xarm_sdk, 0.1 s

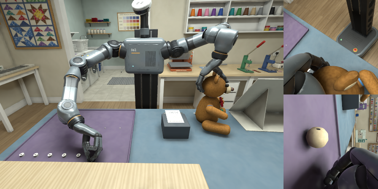R 740 -147 25, 69 14 -71, -20 98 0, 0, tips 17 40 124, 24 56 125, 6 54 124, -13 40 67. L 413 380 218, 5 43 -90, 18 89 43, 96, tips 16 14 121, 29 -104 123, 6 -107 124, -17 -98 121. Base. Camera 1102 101 469, -90 -11 -42, -11 99 -2
right.set_servo_cartesian([739.9, -147.4, 24.8, 180.0, 45.0, -168.5])
right.set_gripper_position(0)
right.move_thumb(16.8, 40.4, 123.9)
right.move_index(24.3, 55.9, 124.6)
right.move_middle(5.6, 54.1, 124.4)
right.move_ring(-13.1, 40.4, 66.6)
left.set_servo_cartesian([413.1, 380.2, 217.9, 154.5, -1.8, 169.5])
left.set_gripper_position(850)
left.move_thumb(16.4, 13.8, 121.2)
left.move_index(28.9, -104.1, 123.0)
left.move_middle(5.6, -107.1, 123.5)
left.move_ring(-17.2, -97.9, 120.9)
base.move(0.0, 0.0, 0.0)

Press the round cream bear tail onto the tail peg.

right.set_servo_cartesian([740.0, -148.4, 23.3, 180.1, 45.0, -168.5])
right.set_gripper_position(252)
right.move_thumb(16.8, 22.4, 123.9)
right.move_index(26.3, 73.9, 123.6)
right.move_middle(5.6, 71.1, 124.4)
right.move_ring(-13.2, 40.4, 66.7)
left.set_servo_cartesian([413.3, 379.7, 219.0, 154.3, -1.7, 169.5])
left.set_gripper_position(780)
left.move_thumb(17.1, -33.0, 122.4)
left.move_index(25.9, -64.6, 124.8)
left.move_middle(5.6, -80.8, 124.0)
left.move_ring(-16.2, -88.9, 121.7)
